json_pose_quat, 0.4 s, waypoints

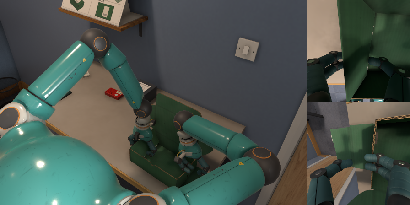R 466 -151 64, 1 -30 -95, 0 95 -30, 25, tips 0 -22 129, 12 20 130, -12 21 130. L 451 96 22, 0 0 -100, -1 -100 0, 38, tips 0 29 129, 12 -27 129, -12 -27 130. Base. Camera -128 -407 871, 63 49 -61, 63 -78 2
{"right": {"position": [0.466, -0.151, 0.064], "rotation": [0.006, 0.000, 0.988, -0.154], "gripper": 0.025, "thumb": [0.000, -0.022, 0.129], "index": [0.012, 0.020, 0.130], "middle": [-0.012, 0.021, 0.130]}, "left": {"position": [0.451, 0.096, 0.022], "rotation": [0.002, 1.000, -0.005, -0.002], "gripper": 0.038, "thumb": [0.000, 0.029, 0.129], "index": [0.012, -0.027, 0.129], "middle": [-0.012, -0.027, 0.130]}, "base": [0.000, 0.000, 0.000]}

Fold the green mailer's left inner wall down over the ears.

{"right": {"position": [0.466, -0.153, 0.054], "rotation": [0.002, 0.001, 0.986, -0.165], "gripper": 0.031, "index": [0.012, 0.026, 0.134], "middle": [-0.012, 0.028, 0.135]}, "left": {"position": [0.452, 0.102, 0.020], "rotation": [0.001, 1.000, -0.006, -0.001], "gripper": 0.016, "thumb": [0.000, 0.021, 0.127], "index": [0.012, -0.021, 0.129], "middle": [-0.012, -0.019, 0.128]}}
